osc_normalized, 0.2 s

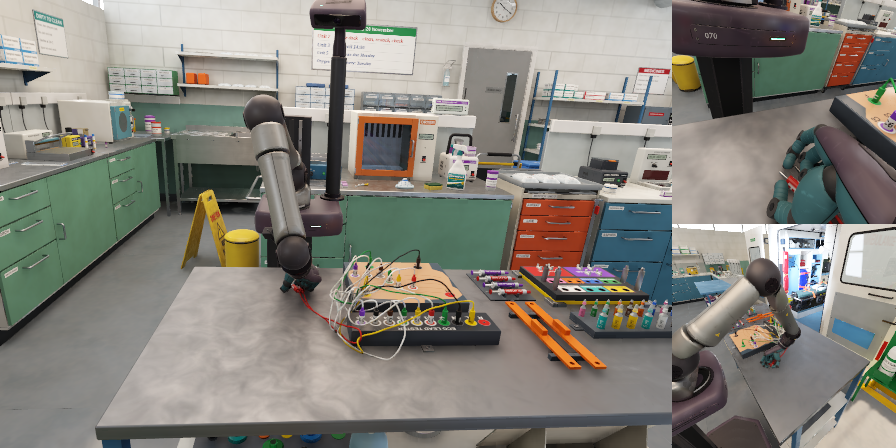R 368 21 -5, -33 -34 -88, -75 66 3, 7, tips 19 32 105, 19 63 107, 6 45 62, -11 43 56, -22 42 51. Base. Camera 1384 43 506, -95 8 -30, 7 100 5

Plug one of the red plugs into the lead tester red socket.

[0.011, 0.017, -0.007, 0.041, -0.042, -0.094, 0.84, 0.000, 0.000, 0.000, 0.000, 0.000, 0.000, 0.000, 0.000, 0.000, 0.000, 0.000, 0.000, 0.000, 0.000, 0.000, 0.000, 0.000, 0.000]
